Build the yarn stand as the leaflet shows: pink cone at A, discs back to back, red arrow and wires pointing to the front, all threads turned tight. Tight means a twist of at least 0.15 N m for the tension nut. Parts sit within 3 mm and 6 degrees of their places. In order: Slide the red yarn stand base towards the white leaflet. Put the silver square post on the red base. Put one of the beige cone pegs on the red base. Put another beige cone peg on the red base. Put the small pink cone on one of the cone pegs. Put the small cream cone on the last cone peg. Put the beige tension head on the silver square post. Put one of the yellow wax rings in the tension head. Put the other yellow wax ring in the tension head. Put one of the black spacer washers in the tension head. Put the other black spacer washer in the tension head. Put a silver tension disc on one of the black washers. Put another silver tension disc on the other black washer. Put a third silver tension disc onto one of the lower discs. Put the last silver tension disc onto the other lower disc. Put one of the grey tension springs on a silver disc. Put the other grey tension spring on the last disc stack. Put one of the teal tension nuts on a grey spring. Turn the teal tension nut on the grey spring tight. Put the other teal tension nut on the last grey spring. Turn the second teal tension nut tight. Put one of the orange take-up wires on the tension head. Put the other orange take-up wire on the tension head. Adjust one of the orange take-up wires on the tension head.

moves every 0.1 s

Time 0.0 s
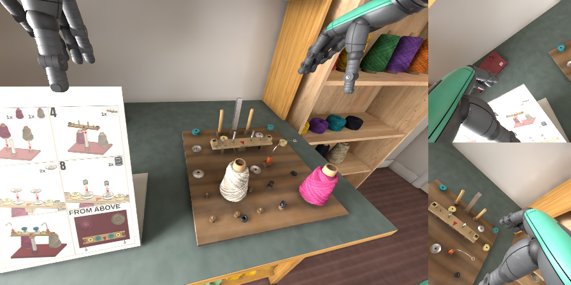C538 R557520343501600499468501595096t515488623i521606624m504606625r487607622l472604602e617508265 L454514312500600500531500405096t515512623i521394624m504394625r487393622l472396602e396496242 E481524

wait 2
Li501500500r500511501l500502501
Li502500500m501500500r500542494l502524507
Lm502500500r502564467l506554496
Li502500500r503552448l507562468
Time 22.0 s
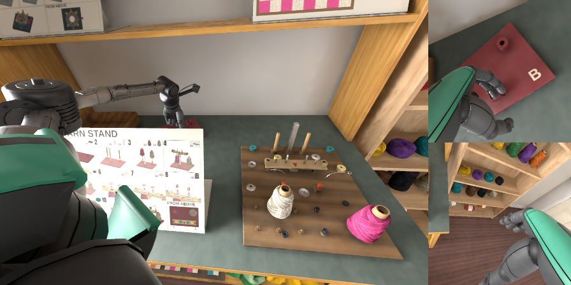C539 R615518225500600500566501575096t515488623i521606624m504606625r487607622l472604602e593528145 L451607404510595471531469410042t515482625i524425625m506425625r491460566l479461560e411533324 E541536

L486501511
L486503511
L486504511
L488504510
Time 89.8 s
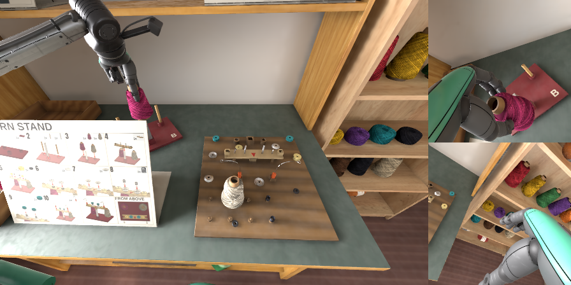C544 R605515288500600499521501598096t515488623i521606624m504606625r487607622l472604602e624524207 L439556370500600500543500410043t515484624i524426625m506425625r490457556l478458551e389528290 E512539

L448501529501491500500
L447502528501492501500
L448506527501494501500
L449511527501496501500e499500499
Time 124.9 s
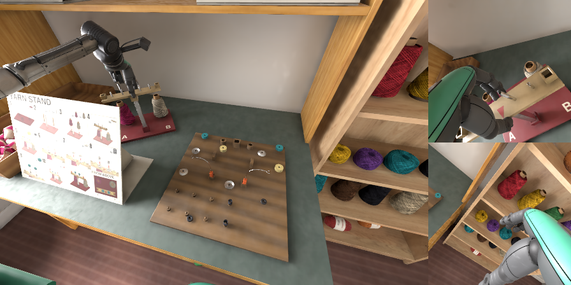C544 R606521281500600499522501598096t515488623i521606624m504606625r487607622l472604602e625530200 L424577396499600500533501405035t515480625i523430625m506430625r490458556l478459551e399537294 E512539

hold
hold
L500500501499500501500
L500499502499500503500
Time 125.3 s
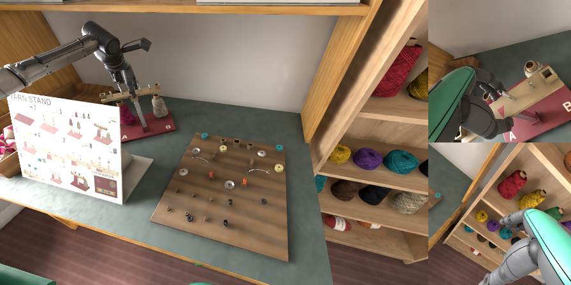C544 R606521281500600499522501598096t515488623i521606624m504606625r487607622l472604602e625530200 L424578396498600500533500406035t515480625i524430626m506430625r490457556l478459551e399537294 E512539

L501500503499500504500
L500502502
L500505500
L500506499
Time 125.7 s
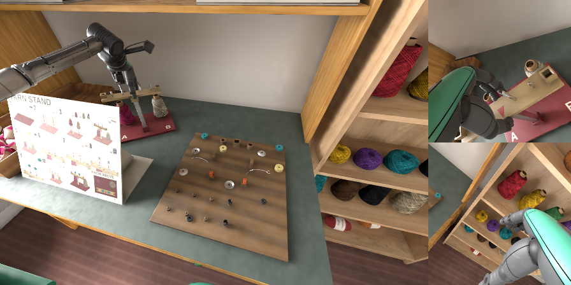C544 R606521281500600499522501598096t515488623i521606624m504606625r487607622l472604602e624530200 L424579397494600499533501406035t516480625i524430626m506430625r490457556l478459551e400537295 E512539

L500505499
L500503500
L500502500
L500503500
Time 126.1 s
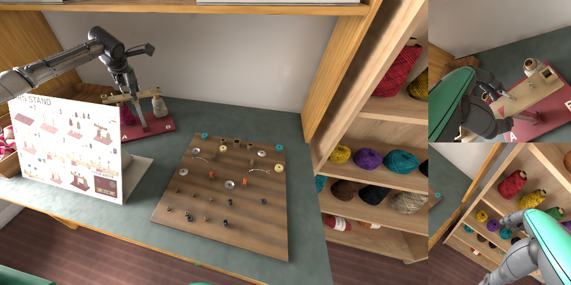C544 R606521281500600499522501598096t515488623i521606624m504606625r487607622l472604602e625530200 L424581397495600499533501406035t516480625i524430626m506430625r490457556l478459551e400537295 E512539

L500504500
L500505499
L501505499
L501505499
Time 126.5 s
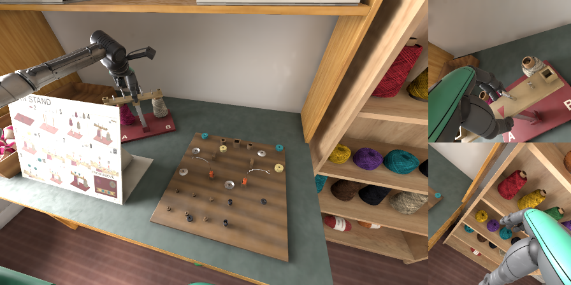C544 R606521281500600499522501598096t515488623i521606624m504606625r487607622l472604602e625530200 L424583397495600499533501406035t516480625i524430626m506430625r490457556l478459551e400538295 E512539

L500505500
L500505500
L500506499
L501506499
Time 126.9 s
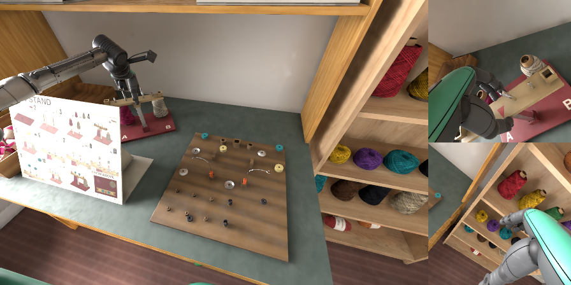C544 R606521281500600499522501598096t515488623i521606624m504606625r487607622l472604602e625530200 L424585397495600499533501405035t516480625i524430626m506430625r490457556l478459551e400539295 E512539

L500504499
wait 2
Lt500484496m500508497
hold
Lt500490498i499505499m500505498
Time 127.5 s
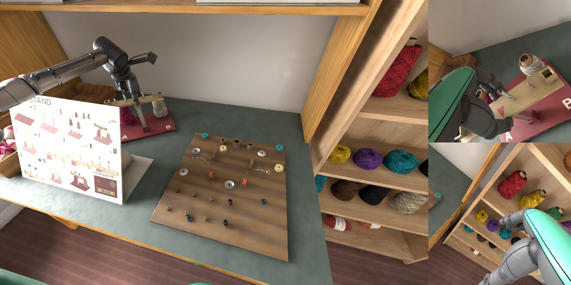C544 R606521281500600499522501598096t515488623i521606624m504606625r487607622l472604602e624530200 L424586397495600499533501406035t515480624i524430626m506430625r490457556l478459551e400539295 E512539

Lt500498500i500501500m500501500
Lt500501500i500499500m500499500
Lt500501500i500498500m500499500
Lt500502500i500498500m500498500
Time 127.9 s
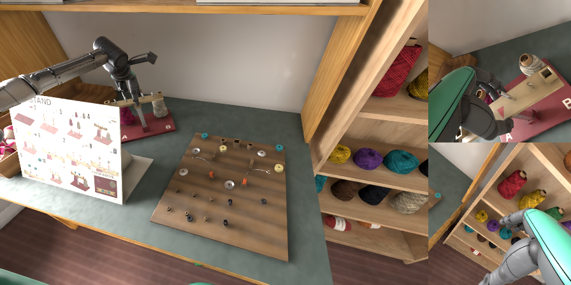C544 R606521281500600499522501598096t515488623i521606624m504606625r487607622l472604602e624530200 L424586397495600499533501406038t515482624i524428626m506429625r490457556l478459551e400539295 E512539

Lt501502500i500497500m500497500
L500500500t500506500i500492500m500493500r500501502l500501501
Lt500503500i500493500r500502506l500502505
Li500496500r500501504
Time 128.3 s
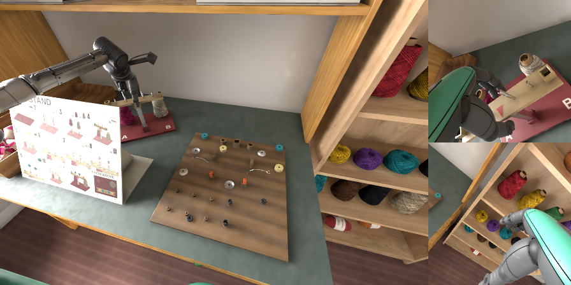C544 R606521281500600499522501598096t515488623i521606624m504606625r487607622l472604602e625530200 L424586396495600499533501406049t515486625i524422626m506423625r490459558l478460552e400539295 E512539

Lr500501503
L500498500t500495500i500505500m500504500r500501506l501500505
L500492500t500494500i500503500m500502500
L502483499t500499500m501500500
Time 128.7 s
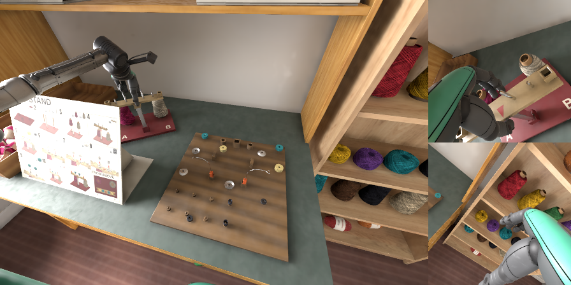C544 R606521281500600499522501598096t515488623i521606624m504606625r487607622l472604602e624530200 L424585397495600499533501406044t515483625i524424626m506424625r490460565l479461559e400539295 E512539

L505472498t500499500i500502499m500501500l500500501
L511464495t500494499i499505499m500504499r500500499l500500499
L521461491499501500500t500498500i500501500m500503500r499500500l500501500
L531464487499503500500t500495499i500502500e504485502
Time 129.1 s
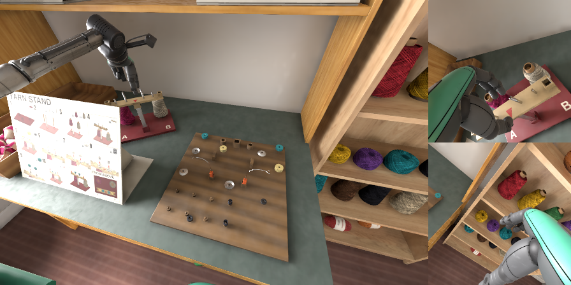C544 R606521281500600499522501598096t515488623i521606624m504606625r487607622l472604602e625530200 L428572395495600499532501405037t515479624i523427625m506426625r490460565l479461559e400536296 E512539

L540470483500504500500t500502500i500498500r500500501l500500501
L546476480500506500500i500499500
L551483478499508500500
L552487477499509499500
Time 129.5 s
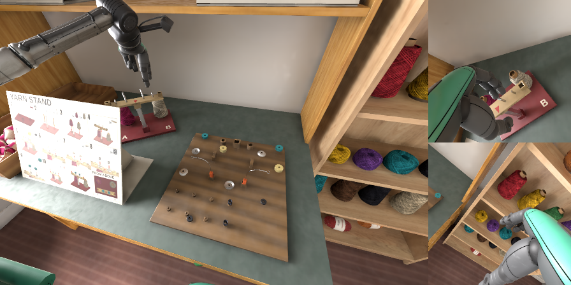C544 R606521281500600499522501598096t515488623i521606624m504606625r487607622l472604602e625531201 L446563387494600500525501403039t515480624i524426625m506426625r490460566l478461560e402532297 E512539

L553492477499510499500e509496506
L553495477500510499500e511495507
L553499477499511500500e513497508
L553501477499512499500e515498509
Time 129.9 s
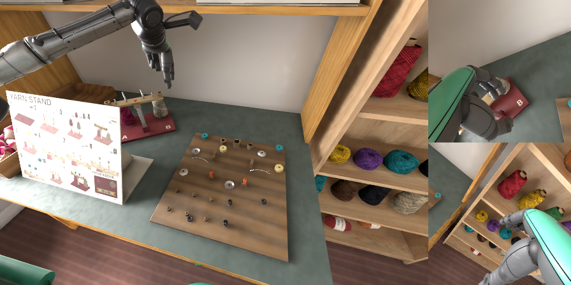C544 R606521281500600499522501598096t515488623i521606624m504606625r487607622l472604602e625530200 L467560377495600500511501401040t515481624i524426625m506426625r490460566l478461560e407530300 E512539

L553504477499513499500
L553505477500513499500
L553507478500514499500
L553509478499514499500
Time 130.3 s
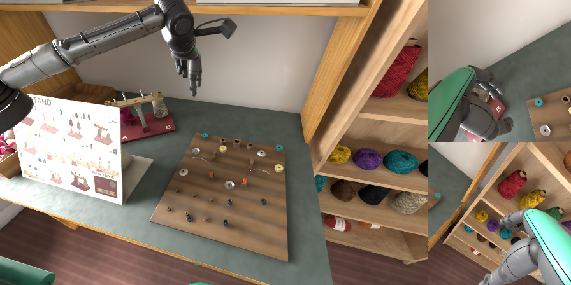C544 R606521281500600499522501598096t515488623i521606624m504606625r487607622l472604602e625530200 L488562368496600501493500400040t515481624i524426625m506426625r490460566l478461560e414531303 E512539

L552511477499514499500e523501510
L552513477499513499500
L551514478500513499500
L550517478500513499500
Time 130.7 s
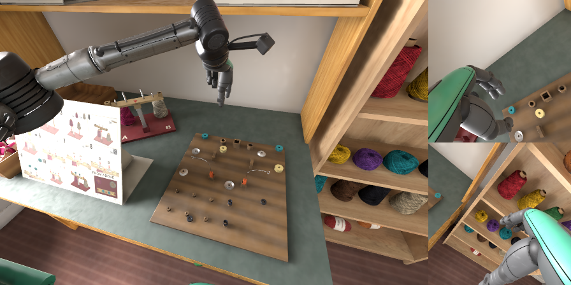C544 R606521281500600499522501598096t515488623i521606624m504606625r487607622l472604602e625531201 L509568359497600500475499403040t515481624i524426625m506426625r490460566l478461560e423533307 E512539

L550519478500513499500
L549522479500513499500e529507507
L548524479500512499500e528508505
L546527480500511499500e529510504
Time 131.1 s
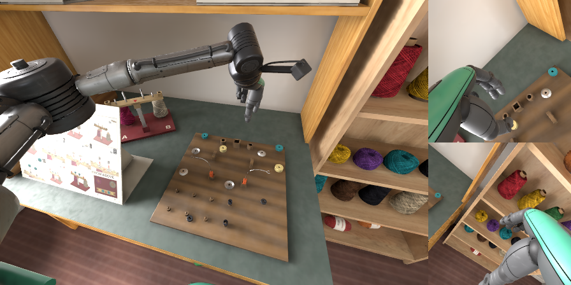C544 R606521281500600499522501598096t515488623i521606624m504606625r487607622l472604602e625530200 L526575351497600500460499408040t515481624i524426625m506426625r490460566l478461560e435536310 E512539

L544531480500511499500e530514503
L541536482500510499500e528517501
L538540484500509499500e527519499
L534543486500507499500e525521497
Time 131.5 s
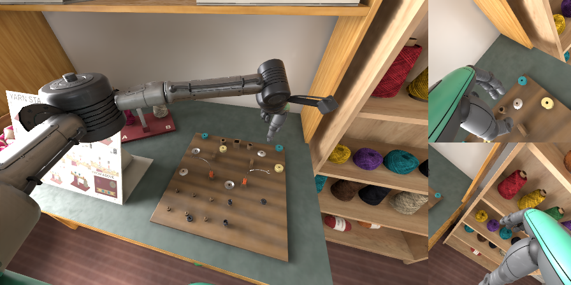C544 R606521281500600500522501598096t515488623i521606624m504606625r487607622l472604602e625530200 L545589342498600500446499416040t515481624i524426625m506426625r490460566l478461560e447542310 E512539

L528548488500506499500e522523496
L522550490500504499500e518523495
L514549494e514522495
L508543496500501499500e509520495
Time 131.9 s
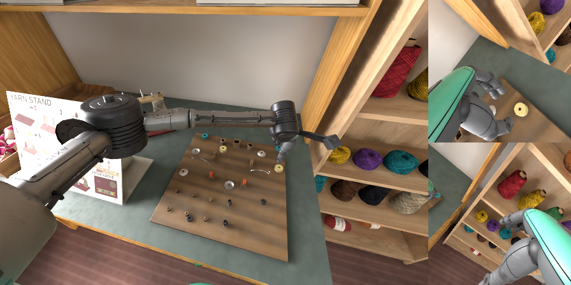C544 R606521281500600499522501598096t515488623i521606624m504606625r487607622l472604602e625531200 L555609338499600500441499420040t515481624i524426625m506426625r490460566l478461560e455551308 E512539

L503532499
L501520500
L500511500
hold
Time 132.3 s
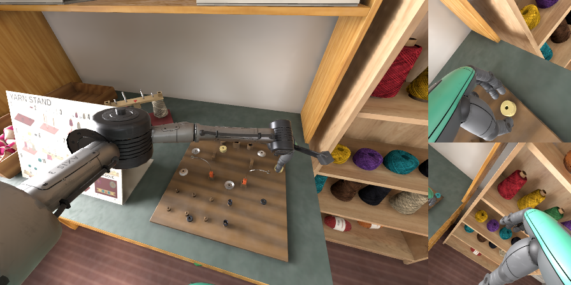C544 R606521281500600499522501598096t515488623i521606624m504606625r487607622l472604602e625530200 L556618337500600500440499420040t515481624i524426625m506426625r490460566l478461560e457556307 E512539

hold
L499499500
hold
L499502500
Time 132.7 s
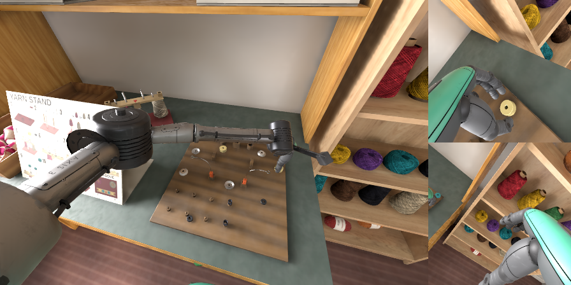C544 R606521281500600499522501598096t515488623i521606624m504606625r487607622l472604602e625530200 L556619338500600500440500420040t515481624i524426625m506426625r490460566l478461560e457556307 E512539

L499506500501500500500
L499510500
L500510501
L500507500
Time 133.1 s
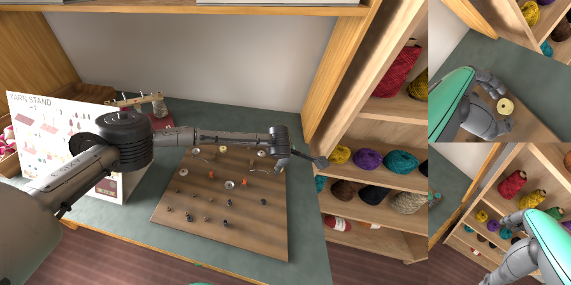C544 R606521281500600499522501598096t515488623i521606624m504606625r487607622l472604602e625530200 L556622338500600500440500420040t515481624i524426625m506426625r490460566l478461560e457557307 E512539

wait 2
Lt500499500i500501500m500501500
Lt500496500i500505500m500505500
hold
Lt500496500i500505500m500505500
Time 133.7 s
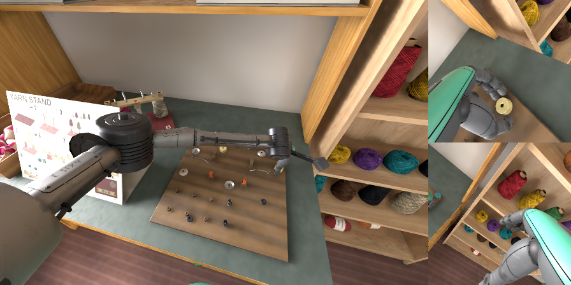C544 R606521281500600499522501598096t515488623i521606624m504606625r487607622l472604602e625530200 L555623338500600500440500420033t515478624i524429625m506430625r490460566l478461560e457558306 E512539

Lt500497500i500505500m500505500
Lt500497500i500505500m500505500
Lt500497500i500505500m500505500
Lt500497500i500505500m500505500
